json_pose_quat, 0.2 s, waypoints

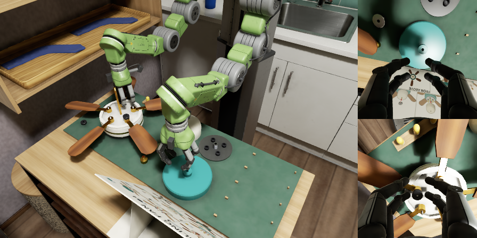R 511 -53 109, 0 0 -100, 17 98 0, 32, tips 19 -24 146, 18 24 147, -18 24 146, -18 -24 146. L 535 348 139, 0 0 -100, -50 87 0, 31, tips 19 23 146, 18 -24 147, -18 -23 146, -18 24 147. Base. Camera 812 760 786, -41 -59 -69, -81 59 -3
{"right": {"position": [0.511, -0.053, 0.109], "rotation": [0.002, -0.087, -0.996, 0.001], "gripper": 0.032, "thumb": [0.019, -0.024, 0.146], "index": [0.018, 0.024, 0.147], "middle": [-0.018, 0.024, 0.146], "ring": [-0.018, -0.024, 0.146]}, "left": {"position": [0.535, 0.348, 0.139], "rotation": [0.001, -0.259, 0.966, 0.001], "gripper": 0.031, "thumb": [0.019, 0.023, 0.146], "index": [0.018, -0.024, 0.147], "middle": [-0.018, -0.023, 0.146], "ring": [-0.018, 0.024, 0.147]}, "base": [0.000, 0.000, 0.000]}

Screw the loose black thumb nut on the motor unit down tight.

{"right": {"position": [0.511, -0.057, 0.109], "rotation": [-0.002, 0.048, -0.999, 0.001]}, "left": {"index": [0.018, -0.023, 0.147], "ring": [-0.018, 0.024, 0.146]}}
